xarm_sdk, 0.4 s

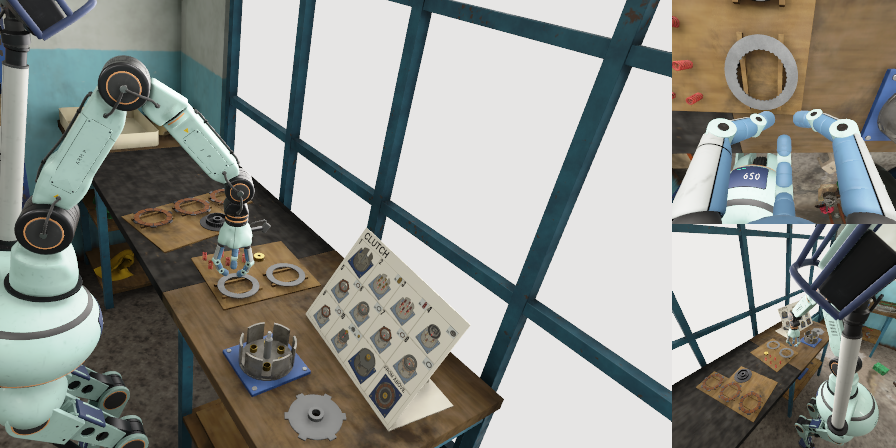R 376 -133 106, -1 -1 -100, -50 -87 1, 26, tips 0 -21 146, 18 10 146, -18 11 146. Base. Camera -160 -1184 922, 56 68 -48, 81 -57 15
arm.set_servo_cartesian([376.3, -132.6, 105.7, 179.3, 0.2, -29.9])
arm.set_gripper_position(154)
arm.move_thumb(0.0, -20.7, 146.3)
arm.move_index(18.2, 10.3, 146.1)
arm.move_middle(-18.1, 10.7, 146.1)
base.move(0.0, 0.0, 0.0)

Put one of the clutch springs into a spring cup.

arm.set_servo_cartesian([379.3, -33.0, 92.8, 179.6, 0.4, -29.9])
arm.set_gripper_position(153)
arm.move_thumb(0.0, -20.2, 146.3)
arm.move_index(18.2, 10.5, 146.1)
arm.move_middle(-17.5, 10.3, 145.9)
base.move(-0.1, -0.2, 0.0)
